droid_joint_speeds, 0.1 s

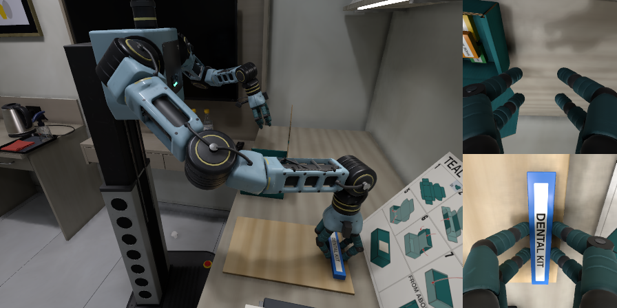R joints 46 35 -48 58 54 -82 22, 551 -336 879, 0 0 -100, 98 -18 0, 20, tips 18 -17 131, 19 19 131, -19 19 131, -19 -18 131. L joints 14 57 -28 132 44 -86 -48, 426 231 1011, 37 -5 -93, 14 99 0, 40, tips 19 28 131, 19 -28 131, -19 -28 131, -19 28 131. Torso joints 822. Base. Camera 311 -790 1389, -3 89 -46, 100 2 -2

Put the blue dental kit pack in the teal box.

[-0.22, 0.38, 0.06, 1.00, 0.11, -0.31, 0.52, 0.95, 0.000, 0.000, 0.000, 0.000, 0.000, 0.000, 0.000, 0.000, 0.000, 0.000, 0.000, 0.000, 0.00, 0.00, 0.00, 0.00, 0.00, 0.00, 0.00, 0.65, 0.000, 0.000, 0.000, 0.000, 0.000, 0.000, 0.000, 0.000, 0.000, 0.000, 0.000, 0.000, -0.001, 0.000, 0.000, 0.00]
